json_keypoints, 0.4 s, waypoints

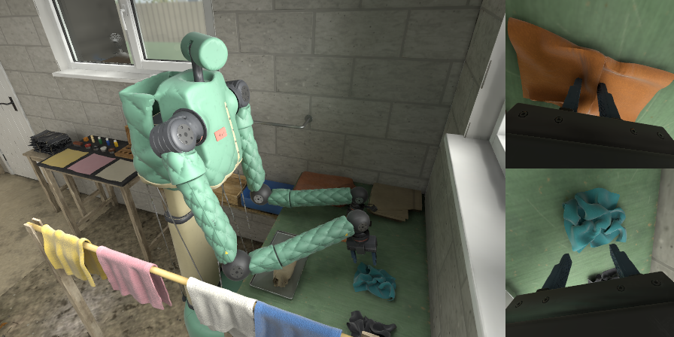R 784 -53 943, 25 0 -97, 97 0 25, 66. L 707 282 814, 0 0 -100, 0 -100 0, 28. Base. Camera 765 -1029 1974, -37 77 -53, 92 40 -6
{"right": {"points": [754.8, -53.2, 1058.8, 742.5, -53.4, 931.9, 826.2, -53.1, 953.1]}, "left": {"points": [707.2, 281.2, 934.4, 707.0, 257.5, 814.3, 706.9, 305.5, 814.4]}, "base": [0.0, 0.0, 0.000]}

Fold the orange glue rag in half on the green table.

{"left": {"points": [706.9, 281.2, 933.9, 706.5, 260.5, 813.8, 706.5, 302.5, 813.9]}, "base": [-0.1, 0.0, 0.000]}
